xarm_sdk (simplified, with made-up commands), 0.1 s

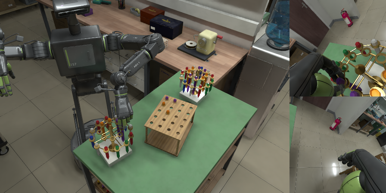R 398 -299 414, -1 1 -100, 100 0 -1, 96, tips 15 -12 123, 21 106 124, 4 106 125, -13 107 122, -28 104 102. L 571 156 212, 1 0 -100, -100 2 -1, 10, tips 14 -35 125, 24 -60 125, 6 -59 125, -10 -42 59, -22 -40 53. Base. Camera 1297 84 1067, -71 18 -68, 25 97 0
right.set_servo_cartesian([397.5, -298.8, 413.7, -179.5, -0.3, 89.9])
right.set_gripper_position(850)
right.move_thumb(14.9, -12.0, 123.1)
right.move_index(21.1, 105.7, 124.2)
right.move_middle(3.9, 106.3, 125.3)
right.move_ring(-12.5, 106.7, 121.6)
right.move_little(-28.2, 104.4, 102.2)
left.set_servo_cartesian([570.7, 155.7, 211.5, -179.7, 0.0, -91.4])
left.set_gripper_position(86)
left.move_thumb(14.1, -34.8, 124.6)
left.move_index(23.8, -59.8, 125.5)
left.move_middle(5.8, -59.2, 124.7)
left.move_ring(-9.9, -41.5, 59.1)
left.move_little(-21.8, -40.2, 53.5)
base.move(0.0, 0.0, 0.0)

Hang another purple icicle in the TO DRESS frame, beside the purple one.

right.set_servo_cartesian([397.4, -298.9, 413.8, -179.6, -0.2, 89.9])
left.set_servo_cartesian([570.7, 156.2, 203.8, -179.6, 0.0, -91.3])
left.set_gripper_position(0)
left.move_thumb(14.6, -37.3, 124.0)
left.move_index(23.3, -57.0, 124.7)
left.move_middle(5.7, -57.6, 124.3)
left.move_ring(-10.0, -40.9, 59.7)
left.move_little(-21.3, -40.2, 53.8)
base.move(0.1, 0.0, 0.0)
